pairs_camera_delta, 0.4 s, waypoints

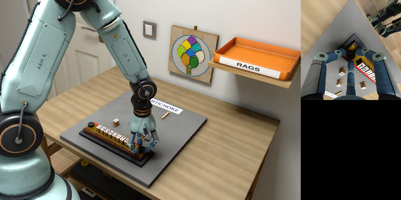R -32 169 980, -3 85 53, -96 -18 22, 32, tips 0 -24 146, 20 12 146, -21 12 146. Base. Camera 739, 4 -85 -53

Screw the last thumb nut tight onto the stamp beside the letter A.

position x=-1 y=+0 z=+2 rotation rx=+0.1 ry=-23.9 rz=-15.3 grip=-10 thumb thumb_x=+0 thumb_y=+5 thumb_z=+0 index index_x=-4 index_y=-2 index_z=+0 middle middle_x=+4 middle_y=-2 middle_z=+0 | base forward=+0 left=+0 turn_left=+0.0
